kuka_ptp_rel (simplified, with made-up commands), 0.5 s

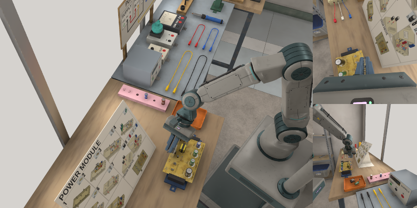R joints -33 15 7 116 47 37 90, 371 396 129, -6 57 -82, 100 10 0, 5. Torso joints 386. Camera 115 844 1140, 35 -46 -82, -76 -65 5

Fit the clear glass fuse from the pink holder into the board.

PTP_REL {A1 0.45, A2 5.38, A3 4.40, A4 2.27, A5 3.23, A6 -1.83, A7 -13.18}
GRIP(0.0)
